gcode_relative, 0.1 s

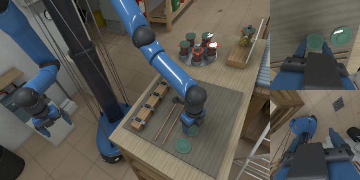R 315 -288 135, 0 0 -100, 0 -100 0, 94. L 630 225 34, 0 0 -100, 2 -100 0, 56. Base. Camera 871 -75 719, -65 23 -73, 51 84 -19

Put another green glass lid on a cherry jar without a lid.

T2 G91 G1 X0.0 Y0.0 Z0.0 A0.0 B0.0 C0.0 S16.1
